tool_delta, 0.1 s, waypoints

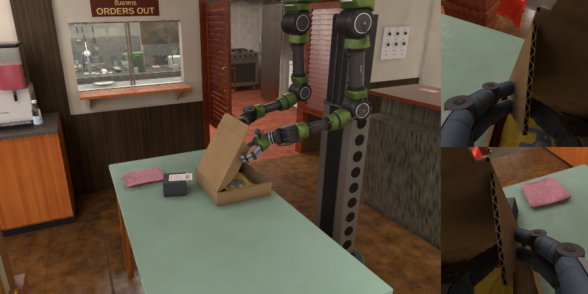R -17 589 1731, -82 48 -30, -27 14 95, 0, tips 0 -9 145, 12 7 146, -12 7 146. L 87 590 1483, -79 49 -37, -49 -15 86, 0, tips 0 9 145, 12 -7 147, -12 -7 146. Base. Camera 805, -1 34 94, 100 2 0

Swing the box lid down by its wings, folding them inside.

R480503497508511500500t500506498i500494497m500491496 L480495498491511501500t500494498i500507498m500512495 B500500500
